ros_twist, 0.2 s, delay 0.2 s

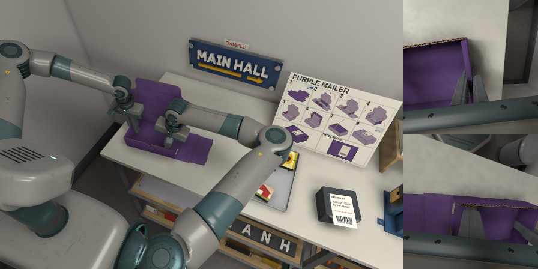R 519 -16 43, -1 26 -97, -4 96 26, 0. L 572 173 24, 0 0 -100, -4 100 0, 9. Base. Camera -5 -352 924, 58 20 -79, 33 -94 1

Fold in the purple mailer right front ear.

right_twist: {linear: {x: 0.053, y: -0.056, z: 0.122}, angular: {x: 0.31, y: 0.01, z: -0.02}}
right_gripper: {position: 0.000}
left_twist: {linear: {x: 0.000, y: 0.000, z: 0.000}, angular: {x: 0.00, y: 0.00, z: 0.00}}
left_gripper: {position: 0.007}
cmd_vel: {linear: {x: 0.000, y: 0.000}, angular: {z: 0.00}}
